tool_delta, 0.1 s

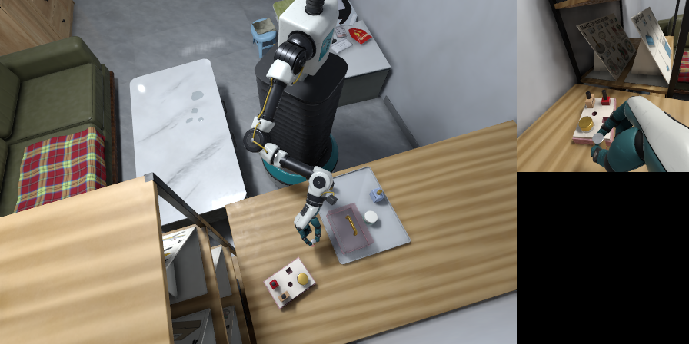R 99 990 188, 29 69 -66, -91 0 -41, 6, tips 15 32 124, 15 60 126, 7 45 63, -11 43 56, -22 42 51. Base. Camera 1141, -9 90 43, 99 10 0

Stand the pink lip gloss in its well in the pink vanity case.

R534558525500500500494t501508498i501492498m500500501r500500500l500500500 B500500500
